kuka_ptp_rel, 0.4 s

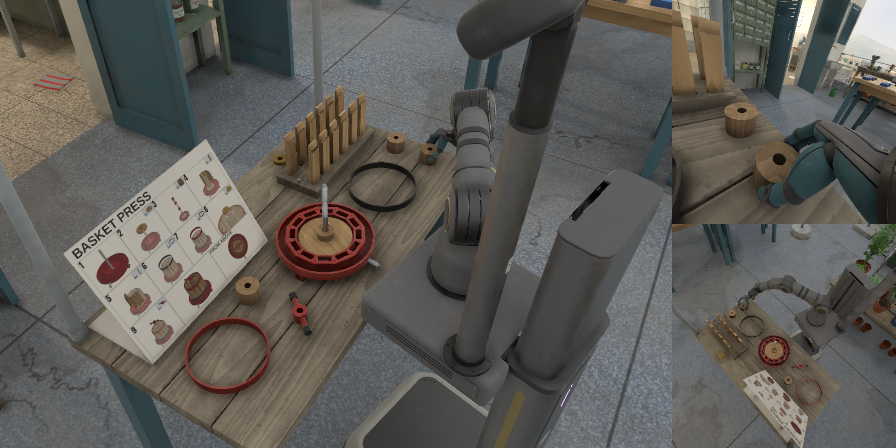R joints 51 70 -15 70 94 40 -71, 449 -432 28, 37 34 -86, 67 -74 0, 48, tips 13 8 104, 18 69 106, 3 69 105. Torso joints 589. Base. Camera -308 763 1108, 49 -52 -70, -73 -69 0

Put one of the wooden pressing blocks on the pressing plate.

PTP_REL {A1 -0.31, A2 -1.34, A3 -0.25, A4 1.02, A5 -0.44, A6 0.13, A7 0.55}
GRIP(31.3)
SET_thumb({thumb_x 1.0, thumb_y 13.8, thumb_z -1.0})
SET_index({index_x 0.1, index_y -2.8, index_z -0.9})
SET_middle({middle_x -0.8, middle_y -5.3, middle_z -0.9})
